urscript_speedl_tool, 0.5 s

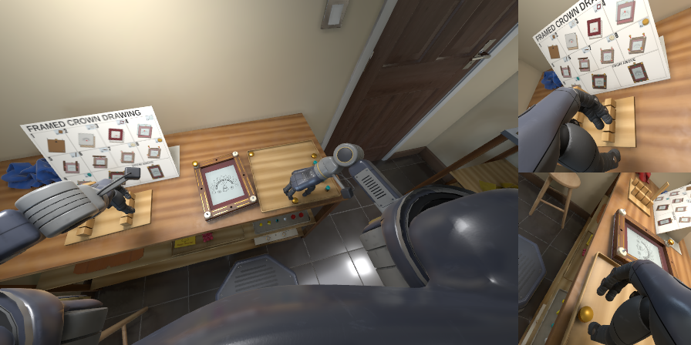R 149 600 284, 0 100 0, -99 0 -12, 37, tips 15 21 125, 24 73 125, 6 73 125, -10 40 66, -22 40 59. L -378 466 192, 0 100 0, 68 0 -73, 35, tips 15 -22 124, 24 -71 125, 7 -72 125, -10 -40 66, -21 -39 60. Base. Head -13 57. Camera 1467, 0 84 54, 100 0 0

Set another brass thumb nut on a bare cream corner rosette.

speedl(in_tool([0.000, 0.004, 0.063, 0.02, -0.01, -0.02]), a=5) # right
rq_move(156) # right
set_thumb([0.000, 0.000, 0.000]) # right
set_index([0.000, 0.000, 0.000]) # right
set_middle([0.000, 0.000, 0.000]) # right
set_ring([0.000, 0.000, 0.000]) # right
set_little([0.000, 0.000, 0.000]) # right
speedl(in_tool([0.000, 0.000, 0.000, 0.00, 0.00, 0.00]), a=5) # left
rq_move(162) # left
set_thumb([0.000, 0.000, 0.000]) # left
set_index([0.000, 0.000, 0.000]) # left
set_middle([0.000, 0.000, 0.000]) # left
set_ring([0.000, 0.000, 0.000]) # left
set_little([0.000, 0.000, 0.000]) # left
set_base([0.000, 0.000, 0.000])
set_head([0.00, 0.00])
